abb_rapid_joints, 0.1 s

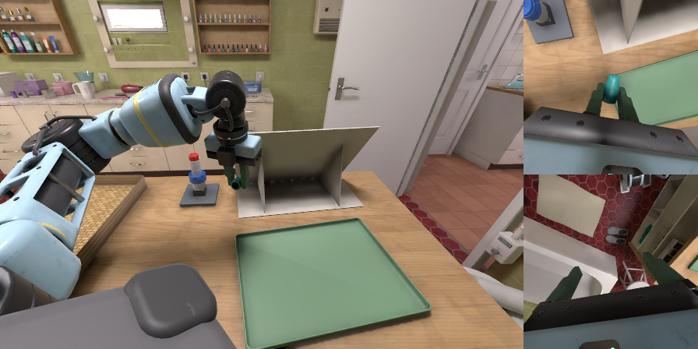R joints 26 123 24 125 127 -86 42, 355 -336 254, 0 0 -100, 0 100 0, 110. L joints 128 78 -79 116 -87 104 66, 433 424 184, 11 8 -99, 48 -88 -2, 25. Torso joints 369. Base. Head 48 32. Camera 188 66 472, 57 63 -53, 74 -67 0
T_ROB_R: MoveAbsJ [26.1,122.7,24.5,125.3,127.5,-85.6,42.1], vmax, fine, tool0;
T_ROB_R: g_MoveTo 110.0;
T_ROB_L: MoveAbsJ [127.6,78.2,-78.6,116.1,-87.4,104.2,66.2], vmax, fine, tool0;
T_ROB_L: g_MoveTo 24.9;
Set_torso [368.7];
Set_base [0.0,0.0,0.0];
Set_head [47.9,32.0];

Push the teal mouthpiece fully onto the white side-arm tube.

T_ROB_R: MoveAbsJ [26.0,122.8,24.5,125.3,127.5,-85.5,42.1], vmax, fine, tool0;
T_ROB_L: MoveAbsJ [128.0,81.6,-76.6,110.0,-89.1,106.6,59.8], vmax, fine, tool0;
T_ROB_L: g_MoveTo 0.0;
Set_base [-0.1,0.0,0.0];
Set_head [47.8,32.0];
